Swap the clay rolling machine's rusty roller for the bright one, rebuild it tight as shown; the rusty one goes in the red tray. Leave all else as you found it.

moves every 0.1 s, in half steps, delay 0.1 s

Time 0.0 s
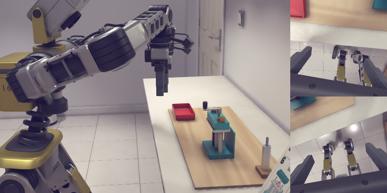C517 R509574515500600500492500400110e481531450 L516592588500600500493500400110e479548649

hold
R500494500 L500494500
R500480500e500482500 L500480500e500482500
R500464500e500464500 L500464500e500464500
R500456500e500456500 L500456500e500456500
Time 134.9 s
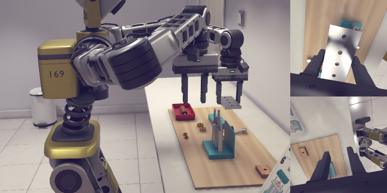C517 R530573480500600500400500494036e494533420 L569597547499600500400499495056e529538607

hold
hold
L478500499
L455500497
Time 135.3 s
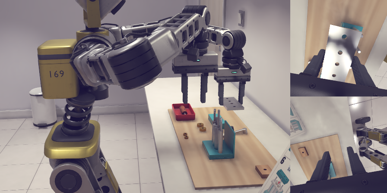C517 R530573480500600500400500494036e494533420 L569597546500600500400500494056e529538607

L451498496
L457500498500498500500e496490516
L474508498
L490514500
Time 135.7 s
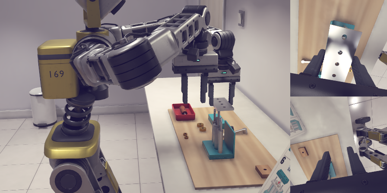C517 R530573480500600500400500495036e494533420 L560597545500600500400500494056e529537611

L500516500
L500516500
L500510500
hold
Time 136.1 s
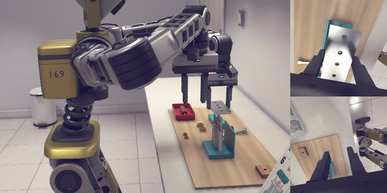C517 R530573480500600500400500495036e494533420 L559601545500600500400500494056e529539610

hold
hold
L500508500
L500516500
L500520500
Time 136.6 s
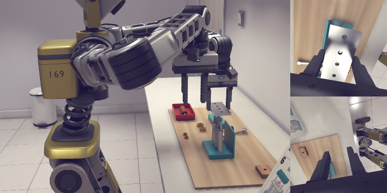C517 R530573480500600500400500494036e494533420 L559602545500600500400500494056e529540610

L500516500
L500510500
hold
hold
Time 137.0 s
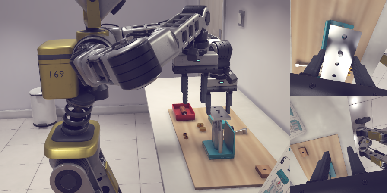C517 R530573480500600500400500494036e494533420 L559605545500600500400500494056e529541610

hold
L500508500
L500518500
L500522500
L500518500
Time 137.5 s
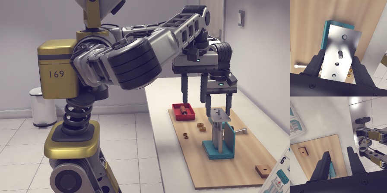C517 R530573480500600500400500494036e494533420 L559607545500600500400500494056e529542610

L500510500
hold
hold
L500512500
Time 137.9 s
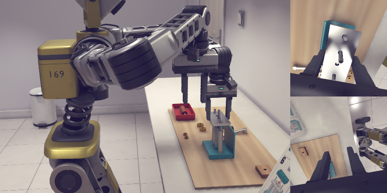C517 R530573480500600500400500494036e494533420 L559610545500600500400500494056e529544610

L500526500
L500526500
L500516502
L500510500
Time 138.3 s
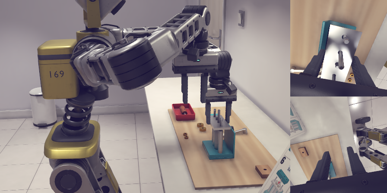C517 R530573480500600500400500494036e494533420 L559614545500600500400500494056e529546610

L500508500500500500510
hold
hold
hold
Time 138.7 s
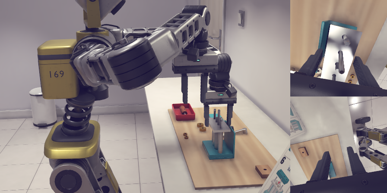C517 R530573480500600500400500494036e494533420 L559616545500600500400500494066e529547610

L500498500
Re500500500 L500478500e500482502
L500456500e500470502
L500434500e497460505
L497424503500500500495
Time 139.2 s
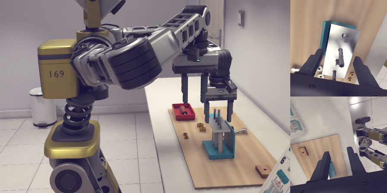C517 R530572480500600500400500495036e494533419 L559609545500600500400500494066e529541610

L490428514
L480444530500500500488
L465474557
L452504577500500500492
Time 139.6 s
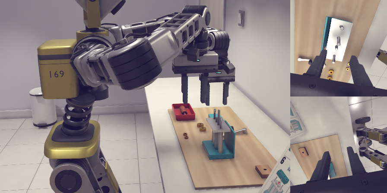C517 R530573480500600500400500494036e494533420 L556595550501600500400501494048e526535619

L447538584
L449566580501500502495e467524576
L456584572
L460592564500500500496
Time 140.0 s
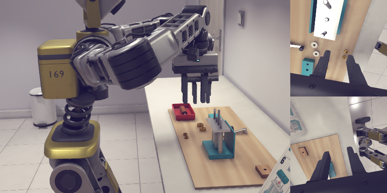C517 R530573480500600500400500494036e494533420 L546603566500600500400500494035e521538633

L461596558
L464592555
L471576544
L480556532e484520517
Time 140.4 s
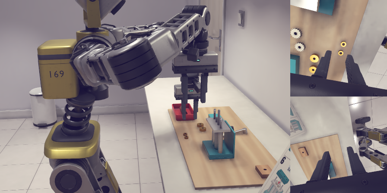C517 R530573480500600500400500494036e494533420 L538623579501600500400501494031e513548644

L489530518
hold
L500500500
hold
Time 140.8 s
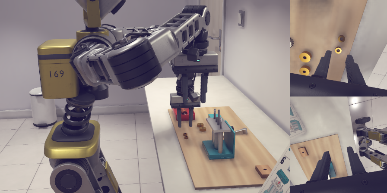C517 R530573480500600500400500494036e494533420 L535631583500600500400500494031e511551647

L500502500
L502522500
L502542500
L502540500
L500528500
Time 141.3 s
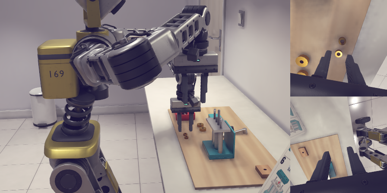C517 R530573480500600500400500494036e494533420 L535638584500600500400500494031e512554646

L500516500
L500508500
L500504500
hold
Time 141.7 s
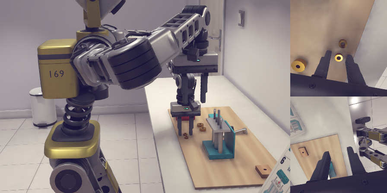C517 R530573480500600500400500494036e494533420 L535640584500600500400500494031e512556645

hold
L500500500500500502468
hold
hold
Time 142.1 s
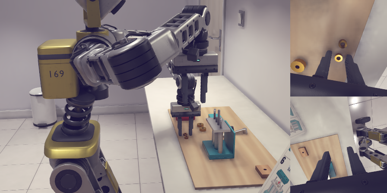C517 R530573480500600500400500494036e494533420 L535640584500600500400500494016e512556645

hold
L500496500
L500478500
L502458499
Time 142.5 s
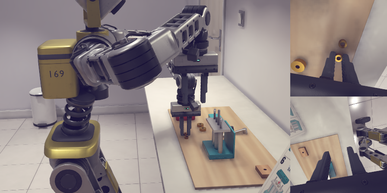C517 R530573480500600500400500494036e494533420 L535639584500600500400500494015e512556645

L507438487
L515422473e516458485
L525414457
L532412444
